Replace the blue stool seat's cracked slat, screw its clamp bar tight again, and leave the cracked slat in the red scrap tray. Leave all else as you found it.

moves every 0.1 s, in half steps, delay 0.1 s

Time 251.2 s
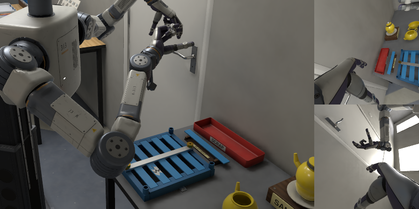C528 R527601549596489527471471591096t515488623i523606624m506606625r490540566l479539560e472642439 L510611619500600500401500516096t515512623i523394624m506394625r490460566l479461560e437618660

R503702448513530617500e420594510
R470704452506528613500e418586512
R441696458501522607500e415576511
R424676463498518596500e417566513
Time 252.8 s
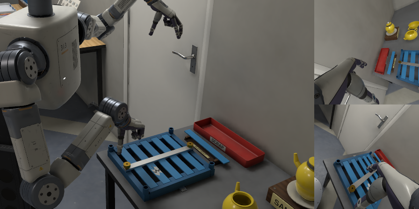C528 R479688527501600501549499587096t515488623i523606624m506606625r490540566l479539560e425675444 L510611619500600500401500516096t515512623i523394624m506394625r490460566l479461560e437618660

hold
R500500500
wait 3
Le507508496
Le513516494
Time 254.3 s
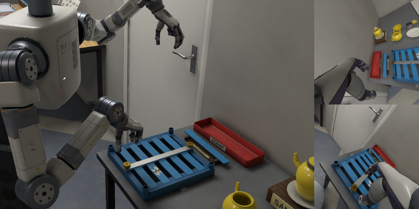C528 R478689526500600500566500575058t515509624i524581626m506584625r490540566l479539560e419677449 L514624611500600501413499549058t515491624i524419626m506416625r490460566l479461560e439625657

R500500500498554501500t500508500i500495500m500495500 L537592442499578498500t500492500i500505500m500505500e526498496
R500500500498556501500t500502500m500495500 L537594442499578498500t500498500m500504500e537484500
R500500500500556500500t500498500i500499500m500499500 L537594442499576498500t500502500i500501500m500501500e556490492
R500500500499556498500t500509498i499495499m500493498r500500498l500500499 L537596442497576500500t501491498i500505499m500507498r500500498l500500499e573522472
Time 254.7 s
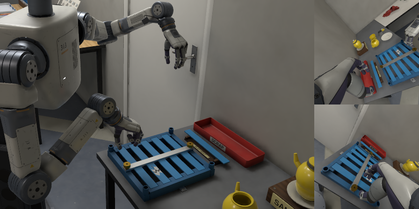C528 R478689527499600500588500547043t515517625i524575626m506576625r490540566l479539560e410679459 L521641600500600501447499585043t515483625i524425626m506424625r490460566l479461560e446624656

R500500500499554498500t500503500i500499500m500499500r500500499l501500500 L537592442499576498500t500497500i500501500m500501500r500500499e586552450
R500500500497556500500t501511498i500494499m500495499r500500499l500500499 L538594439500578500500t500489498i499506499m500505499r500500499l500500499e593566434
R500500500500554500500t500497501i500502501m500502501r500500501l500500501 L538592439500578500500t499503501i500498501m501498501r500500501l501500500e590558429
R500500500500554500500i500502500e487498550 L538592439500578500500i500498500
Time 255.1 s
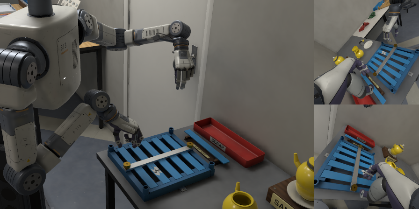C528 R478689527500600500599500513032t516524623i524571625m506571625r490540565l479539559e404679471 L528659589500600500495500600032t515476623i523429625m506429625r490460565l478461559e462634645

R502500499500556500500e513498534 L536592441499578498500t500505501m500497501
R502502499500554500500e535500520 L536592441500576497500
R502508499498552501500m500501500e543500511 L536592443500574497500
R500518500498548501500e541500508 L534586447502570499500
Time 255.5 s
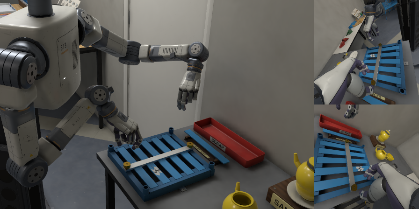C528 R478689526500600500597500477039t515519625i523574625m506574625r490540566l478539560e408679475 L534677577500600500544500590039t515480624i524426625m506426626r490460566l479461559e478641628

R498526501500542500500e531498505 L530580451500562500500
R500534500500536500500e524498501 L526572460500554500500
R500538500500530500500e522500495 L521564466499546498500
R500534500500522500500e522500492 L516550473500536497500
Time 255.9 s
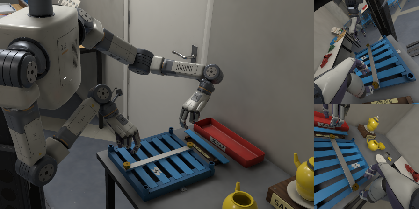C528 R478694526500600500587500452040t515519625i523574625m506574625r490540566l478539560e413679475 L539692568499600500576501565039t515480624i524426625m506426626r490460566l479461559e489642611

R500524500500514500500e519500492 L512536480500526497500
R500514500500508500500e513500494 L507522489502516499500
L505510496
hold
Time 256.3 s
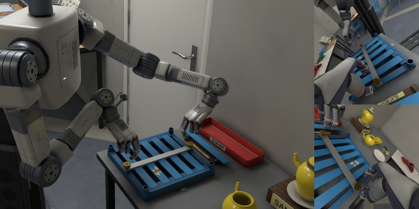C528 R478698526500600500583500444040t515519625i523574625m506574625r490540566l478539560e416679474 L541698565500600500585500552039t515480624i524426625m506426626r490460566l479461559e492642605

L500500500
hold
R500502500t500502500m500499500 L500502500
R500510500t500507499i500498500m500497499r500500499l501500499 L498512501
R500522500t500502500i500501500m500499500r499500500 L500524503
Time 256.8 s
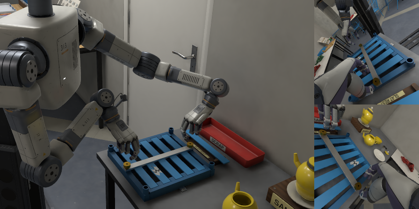C528 R478699526500600500583500444039t515520625i523574625m506574625r490540566l478539560e416679474 L542699565500600500585500552039t515480624i524426625m506426626r490460566l479461559e492642605

R501536502t500499500i500499500l501500500 L498542504498498501500
R501548502 L501554504
R501548502 L500556503
R500540500r501500500 L500546500499500498500
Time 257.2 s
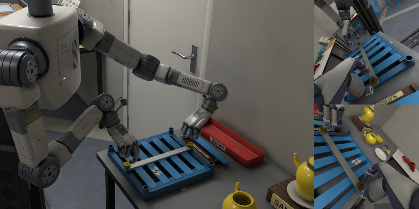C528 R479706527500600500583500444037t515521624i523573625m506573625r490540566l479539560e414679473 L541707566499600500585501553039t515480624i524426625m506426626r490460566l479461559e492644602

R500526500 L500530500
R499516498 L500518500
L500508500
hold
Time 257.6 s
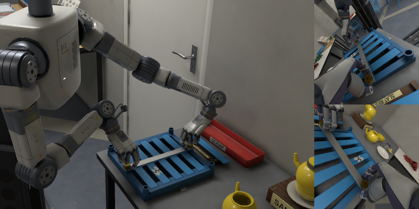C528 R478710527500600500583500444037t515521624i523573625m506573625r491540566l479539560e413679472 L541712566500600499585501553039t515480624i524426625m506426625r490460566l479461559e492645601

R503500500
L501506502
Li500499501
Lm500499500
Rt500506500i500495500m500494500
R501502502t500503499i500499500m500498499 L501502502
R501506502t501515497i500494499m500493498r500500498l500500498 L500498503
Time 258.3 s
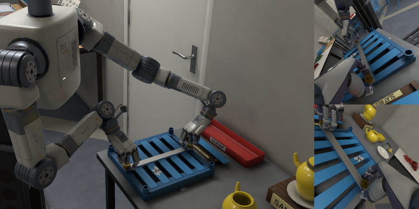C528 R478711527500600500583500444032t515523624i523570625m506570625r491540566l479539560e413679472 L541712566500600499585501553040t515481624i524426626m506425625r490460566l479461559e492644600

Rt500504500i500496500m500495500r499500500l499500500 Li500498500
Rt500497501m500497501
R502500499500498500500t500495501i500497501m500502501r500500501l500500501 L500498500
Ri500496500 L502498499i500501500
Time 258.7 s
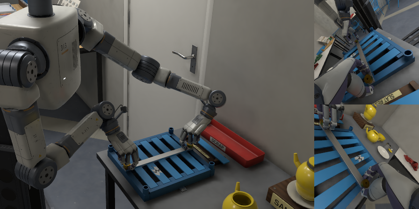C528 R479711527500600500583500444026t515526624i523566625m506566625r490540566l478539559e413679472 L541712566500600499585501553041t515481624i524425626m506425625r490460566l479461559e491645601

R502500499500496500500t500509498i500497499m500496499r500500499
R500500500500492500500t502524493i499492497m500488496r500500497l501501498
R500500500500476500500t504534487i498487495m499483493l501500497e511500470
R500500500500456500500t503534486i498485494m499485493r500500497l501500497 L500500500500504500500i500501500
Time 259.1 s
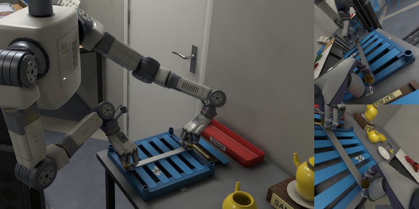C528 R479711527500600500585500447020t516529624i524563625m506564625r490540564l479539558e413679470 L541711566500600499585500553040t515481624i524426626m506425625r490460566l479461559e491645601

R502500499500424500500i498484494m499484493r500500497l501500497 L500500500500526500500t501490498i500505499m500504499r500500499
R502500499500396500500r500500497e546482377 L502500499500552500500t500497500i500503500m500503500r500499500
R503498497500378500500m501484493r500500497l500500498 L502500499500568500500t501487498i499507499m500506499r500500499l500500499
R503500497501372502500t501532486i497487495r500500497l500500498 L500500497500572500500t499502500i500499500m500499500r500500501l500500501
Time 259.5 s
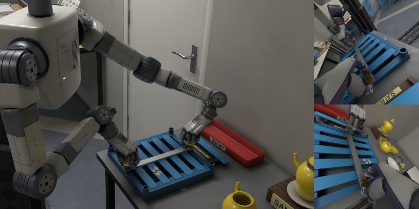C528 R478711527500600499600500497017t517530624i524561624m504564624r490540561l479539555e420677450 L541711566500600499594500534032t516475624i524429625m506428625r490460566l479461559e495642596

R503500497501372502500e595436374 L500502500500572500500t499504500i500499500m500500501
R502498499500372500500r500501498l500501498 L500500500500568500500t499504501i501503501m500503501l500500501
R504500499502372499500t500532487m499485494r500501498 L502502499501546502500t500503501i500504501m500506501e511484485
R504500499503374500500 Li500505500m500505500
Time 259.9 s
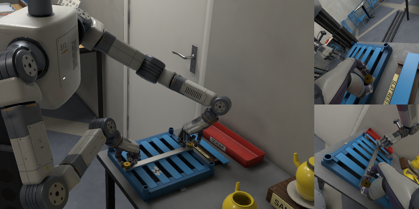C528 R478711527500600498570501572018t517529624i523562624m506563624r490541558l479540553e439664429 L541711566500600499599500489031t515477624i524432626m506431626r490460567l479461560e497640591

R504500499501378502500t499531487i498488496m500486494r499501499l500501499 L501502502t500501500i500505500m500505500r500500499
R506500500501386502500t499529488i498489496m500487494 L501500502500500500500t501489498i500506498m500504498l500500499
R506500500501388502500r500501499l500501499 Lt502477494i498512496m500508496r500500497l500500497
R506500500501390502500t498528489r500501499 Lt503467488i497517493m499513493r500500497l501500497
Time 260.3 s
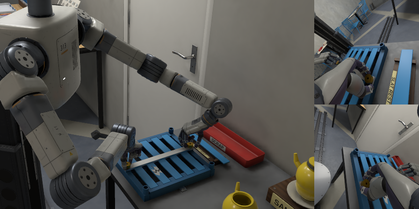C528 R478711526501600499499501600018t517529624i523562624m505563624r490542557l478541551e462646426 L541711566499600500599501485022t516473624i524435626m506437625r490460566l479461559e498639591

R507500502501386502500m501488495 Li497517494r500500497
R507500502501380502500 L501500502t502478493i498514496m500509497r500500497l501499497
R505500503501376502500t497529488m500487494r500501500 Lt503477492i498515495m500510496r500500497
R504500505501374502500 Lr500500497l500500498
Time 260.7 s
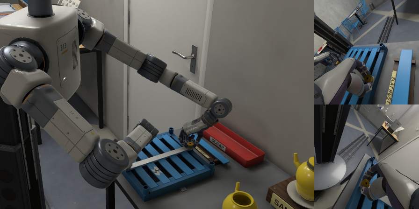C528 R478711526501600499431501573018t517530624i523563624m506564625r490542556l478542551e475639440 L541711566499600500599501485019t515471623i524436625m506438624r490460562l479460556e498639591

R504500505500370500500t498530487i498486495m499485493 Lt503478493i498514496m500509497r500500497l500500498
R502500506500372500500t498531486m500484493 Lt503479493l500500498
R502500506500372500500i498485495 Lm500509496r500499497l500499498
R501500507500370500500e498514599 Lt502480493m500509496l500499498
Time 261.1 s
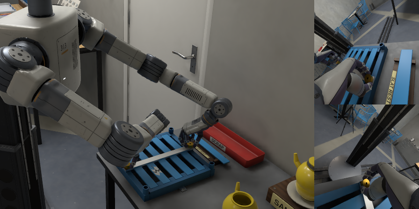C528 R479711526501600501400501499018t517530623i524562624m505564625r490543556l478542551e482636460 L541711566499600500599501485019t515471623i524436626m506438625r490460559l479460553e498639591

R500500506498372501500e475542582 Lt502481494i498513495m500508496
R498500504498372501500t498530487m500482492e466550565 Lt502482495i498512496m500508497r499499499l500499499
R498500504497392500500t498518494i499492497m500490496e479526547
R497500505499430498500t500502500i500499500m500499500 Lt503480494i498513496r500498499
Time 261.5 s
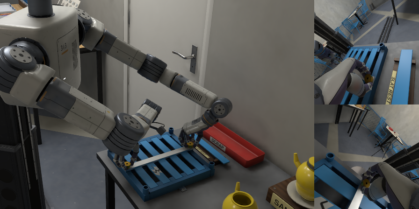C528 R479711526500600501433501426018t515530623i524562624m506565625r490543556l478542551e478643472 L541711566499600500599501485019t515471624i524436625m506438624r490459557l478459551e498639591

R497500505500488500500t501499500i500503500m499502500e490512506 L500500500500478500500t503477492i498515495m500510496
R497500503500554500500t501497499i499504500m500504500 L500500500500434500500t503474490i497516494m500511495
R498502501500604500500t500494500i499506500m500506500r500499502l500499501 L500500500500392500500t503481494i498513496m500508497
R498500501500628500500t499493500i499507500m500505500r500497503l500499504e485522439 L501500502500372500500t505482494
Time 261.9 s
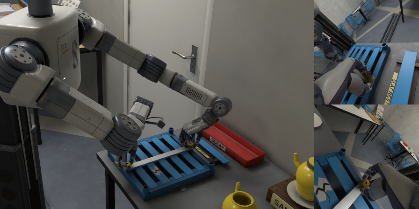C528 R479711527500600501431501428025t516527623i524566625m506568625r490543556l478542551e475647470 L541711566499600500599501510019t512471623i524436625m506437624r490457556l478458551e496641595

R500500500500632500500t499496501m500502500r500498506l500499503e489512422 L500500500500368500500t507479493i498513496m499509496
R500498500500632500500i500502500r500500504l501499505 L498500501500368500500t506477492i497514495m499510496
R499500498501632502500m501499500r500500503l500500503 L498500501500366500500t506473490i496518494m499513495
R499500498501632502500r500500502l500500503e443538396 L498500501500368500500
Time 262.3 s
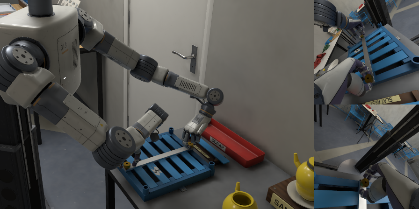C528 R479711527501600500400501505035t515522624i524572625m506572625r490541562l478540556e471651455 L542711566500600500558500582018t514471624i525436625m506439624r490457556l478458551e483648612

R499500498500632500500r500500502 L497500500499368498500t506474491m500510496
R500500500502630499500i500500501r500500502 L497500500499370498500t506476492i497516495m500509497
R500500500502628499500r500500502l501500501 L496500498499372498500t506479494i497513496m501507498e392544537
R500500500502624499500 L496500498499376498500t506481494i498512496m500506497e394564493
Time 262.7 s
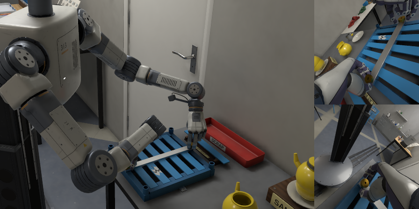C528 R479711527500600499438501579034t515522624i524572625m507571625r490541564l478540558e457658437 L542711566500600501476499597018t514471624i524437626m505439625r490457556l478458551e464655625

R497500500502620499500r500500502 L495502497499380498500t506484496i498511497m500505498e401574461
R497500500502620499500l500499501 L496502495500378500500t506486496i498510497m500504498
R497500500502624499500e374558500 L496502495500374500500t506487497e427574402
R498498501500628497500 L498502494502372499500m501503499
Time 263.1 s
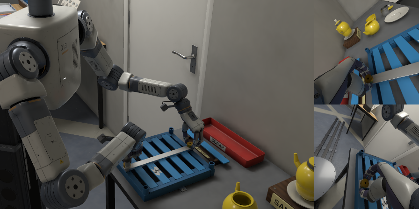C528 R479711527499600499513501599034t515522624i524572626m507571625r490541566l479539559e437666431 L542711566500600500414500550019t514472624i524437626m506439625r490457556l478458551e447669615

R498498501500630497500 L498502494503370500500e463560348
R500498500499630498500 L498502494501370502500t506484496m500504499e499536372
R501500502499628498500 L499502493501372502500i498510497e541508421
R501500502499628498500 L499502493501372502500m500505498e576488459
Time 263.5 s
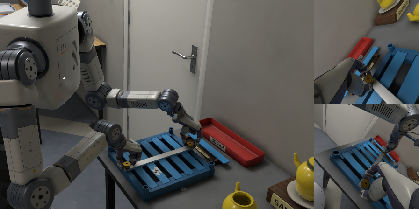C528 R479711527499600500582501557034t515522624i524572626m507571625r490541566l479539559e411677448 L541711567500600499405500469020t514472624i524437626m506438625r490457556l478458551e445676593

R501500502496632498500t500505500i500494500m500496500 L500502494503368500500e587482442
R500500500497634500500m500495500e433500662 L503502495503366500500
R500498500497628500500t500505500i500493500m500495500e495496624 L503500495503372503500t505487497i499508498m500503499
R502498499497594500500t500504500i500495500m500495500e531498571 L505500493503406503500t502495499i500503499m500501500
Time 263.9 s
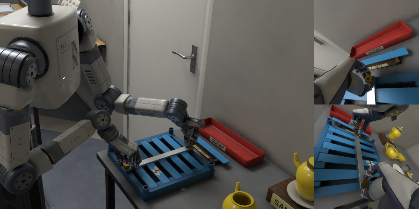C528 R478711527499600501597501475025t515526624i524566626m507567625r490541566l479539559e398678475 L541711567501600499461500408020t515473624i523437626m506439625r490457556l478458551e458673578

R503498500496554498500t500504500i500498500m499500500e537500531 L505502493503446503500t500501500i500499500m500499500
R501498502497520500500t501505499i499496499m500498499 Lt501503500i500497500m500497500
Rt503520494i498490497m499492497r500500497l500500498 Lt501504500i499495500m500496500
Rt504532487i498484494m499486494l501500497 Lt501506500i500491500m500492500r500502503l500500502
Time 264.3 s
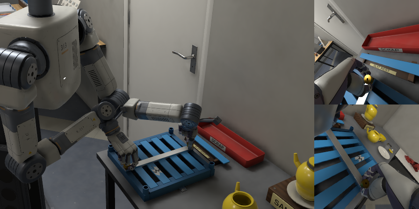C528 R478711527500600500583500444022t514527625i524564626m506566625r490541566l479539559e403678479 L541711566500600500494500400025t514475625i524435626m506436625r490457556l478458551e463671571

Rt505534485i497482493m499484493r500500497 Lt501503500i500494500m500492500r500502506l500501503
Rt504534485i497481493m500484493r500500497l501501497 L500498497500500500500t501500500m500495500r500502506l501503504
R502498499500478500500t504531487i497483494m500485494e523506459 L500498500500522500500m500499500r500500502l501502505
R503498497500434500500t504529488i497484494r500500497l500500498e545508399 L500500500500566500500t500499500r500500502l500500503
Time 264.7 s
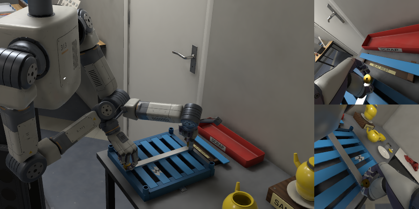C528 R478711527499600500583500445019t515530624i524562625m506564625r490541562l479540556e404679478 L541711566500600500493500400036t515478624i524428626m506428625r490460562l479460555e462671572

R503498497500392500500t503527490i497486495m500487495r500500497l500500498 L498502501500608500500i500501499r500500502l500500503
R502500499500372500500t502523492i498489496m501490496l500500498 L499500498500628500500e437514630
R502500499500366500500t500521493i499490497m501493497r500501497l500501498 L500500500499632498500r500500502
R503500500502364499500t499518495i499491498m500494498l500501498 L500500500499634498500r500500502l500500501
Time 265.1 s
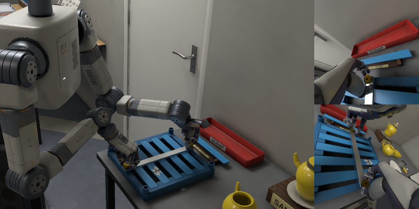C528 R478711527499600499600501508019t517528624i524562625m506563625r491540559l479540553e415677451 L542711566500600501432500427034t515478624i524429625m506428625r490460564l479461558e453674594

R501498502503366500500t499517495i498492498 L500502500499632498500e476460651
R501500502501368502500t499516495i498493498m500495498r499501499l500501499 L499500498499632498500
R503500500501370502500t500515496i498494498r499501499 L500500500497630500500
R503500500501374502500t500516496 L501498502497626500500r500500501
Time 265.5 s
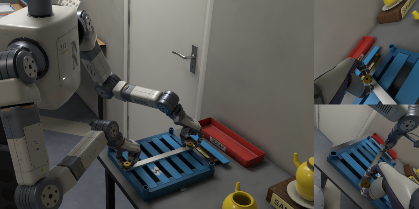C528 R478711527500600498558501581020t516527624i524562626m506563625r490542557l478541551e437665430 L541712565500600502400500504034t515478624i524429625m506428625r490460565l478461559e452664620

R504500499501384502500t500519494i498492497m500494498r500501499 L501498504497616500500
R503500500501394502500t500521493e603434507 L501498504497606500500
R503498500503400500500t500521493i498490497m500493498 L503498503497598500500
R503498500501402502500t501525492i498487496m500491497 L505498503497596500500
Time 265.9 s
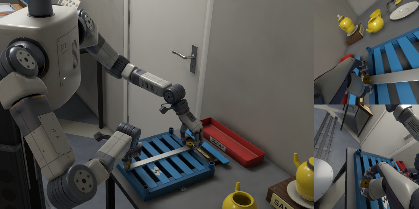C528 R478711526501600498488502599020t516528624i524563626m506563625r490543556l478542551e457652429 L541712566500600501430499571034t515478624i524429625m506428625r490460566l478461559e462649633

R501500502501400502500t501526491i498486496m500490496 L504498502497596500500
R501500502501396502500t500525491i498486495 L504498502497602500500
R501500502501390502500t500522492m499491496 L502498499497610500500
R501500502500380500500t499521493i498488496 L502498499500620500500
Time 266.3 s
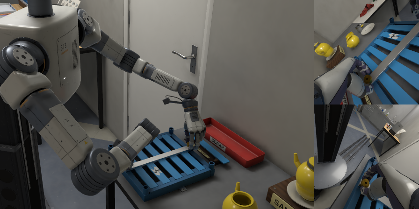C528 R479711526501600500430501572019t516529624i525563626m506564625r490543556l478542551e469647440 L541712566501600500486500599034t515478624i524429625m506428625r490460566l478461559e473646627

R500500503500368500500t499520494m500492497 L502498499500630500500
R500498503498366501500 L503500500500632500500t500497500i500501500m500502500
R501498502498366501500 L502500499500634500500t500495500i500504500m500505500
R501500502498366501500e507498601 L500500500500634500500t500495500
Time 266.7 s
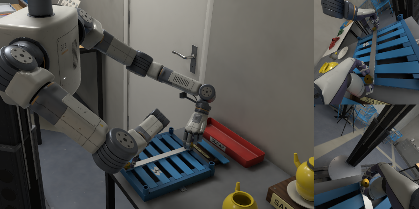C528 R479711526501600500400501497019t516529624i525563626m506564625r490543556l478542551e479642460 L541712566501600499564501577032t515477624i524430625m506429625r490460566l478461559e490642609

R501500502500366500500t500518494i497490497m500492497e493510585 L500498500503632500500t500495500i500504500m500505500
R500500503500368500500t501516495i497491497m500492497e489512567 L500498500503630500500t500501500i500504500m500505500
R500500503499396498500t500507498i499496499m500497499e493504545 L502498499503604500500
R500500503497438500500t500499500i501500500m500501500 L501500502503562500500t500497499i500499500m501500500
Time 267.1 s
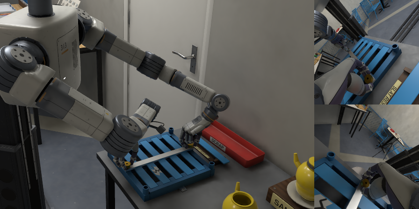C528 R479711526500600501436501423020t515529624i524564626m506564625r490543556l478542551e478643473 L541711566500600498600500503024t515474625i524434625m506436625r490460566l478461559e499637593

R500500503500508500500t500498500i501502500m500503500 L503500503502490499500t501486497i499504499m500503498r500500498l501500499
R501500502500572500500t500496500i500504500m500505500 L501502502502426499500t502477493i499509497m500508496r500500497l501500497
R500500500500616500500t500493500i499508499m500507500r500498502l500499502e481530450 L500502503501384502500t502480494e471518564
R500500500500630500500t500495500i499508499r500497504l501497503e486522434 L498500501501370502500t503479493i498510497m500509496r500500497l501500497
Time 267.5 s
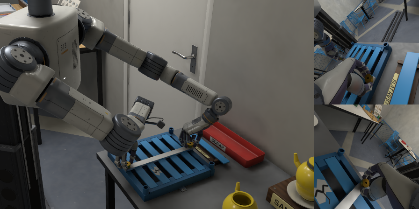C528 R479711527500600501427501432027t515525624i525567626m506569625r490543556l478542551e476647470 L542711566500600499599500516019t514470624i524435625m506437624r491460564l479461557e497639597

R499500498500632500500t500498500i499504500m500502500r500498506l500498505 L497500503501366502500t504477492i498511497m499509497r500500497
R500500500500632500500i499500500m500499500l500499503 L497500503500364500500t505475491i498512496m499510496l500500498
R497500500501634502500r500499503l500500502 L496500501500364500500r499500497l500500498
R497500500503632500500r500500502l501500502e439538397 L496500501498366501500l500500498e401522603
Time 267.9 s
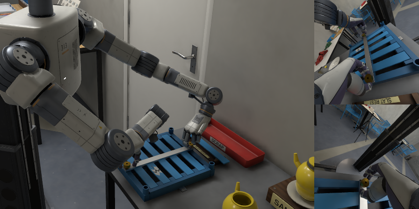C528 R479711527501600499401501511035t515522624i524572625m506572625r490540562l478539556e469653454 L542711566500600500552499585018t514470624i524435625m505438624r491460561l479461555e484644617

R499500498502626499500i500499500r500500502 L496500498498372501500r500499497l500499498
R499500498502618499500r500500502 L496500498497380500500
R500500500500612500500r500500502l500500502 L496500495499386498500e417520547
R498498501502608499500 L495498494499392498500t506475491r499499498l500499499e411552510
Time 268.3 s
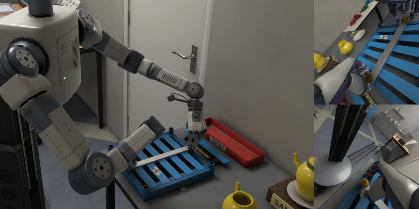C528 R479711527500600499440501580034t515522624i524571625m506571625r490540565l479539558e455659438 L542711566500600501474499597018t513470624i524435625m505438624r490459558l479460552e468647631

R498498501502606499500l500500502 L496500495499390498500e409576480
R497500500502608499500 L498500494499390498500
R499500498502612499500e389550492 L498500494499386498500t507475491r500498499l500499499e430580436
R497500500502618499500 L499500493499380498500
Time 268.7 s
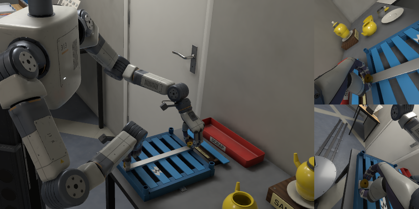C528 R479711527500600499506501600034t515522624i524571625m506571625r490540566l478539560e438666432 L541711567500600501418499557018t513470624i524436625m505438624r490458556l478459551e453660626

R498500501500624500500 L500500494499372498500
R500498500499628498500 L500500494500368500500
R502500499499632498500 L502500496500364500500e497556342
R502500499499634498500 L502500493503364500500e532528365
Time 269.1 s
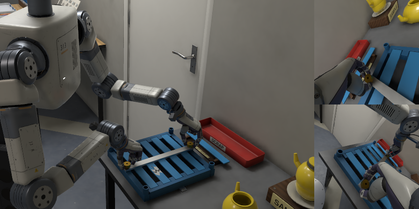C528 R479711527499600500576501565034t515522624i524571625m506571625r490540566l478539560e413677446 L541711567499600500402499480018t514470624i524436625m505438624r490457556l478458551e447674601

R500500500499636498500 L503500495503364500500e569500402
R501500502497634500500t500505500i500495500m500495500e415502666 L505500496503366500500e581486407
R500500503496632501500e483496632 L506500498502366499500
R501498502497608500500t500505500i500495500m500494500e534498584 L505500496502390499500t504487496i499506498m500504498
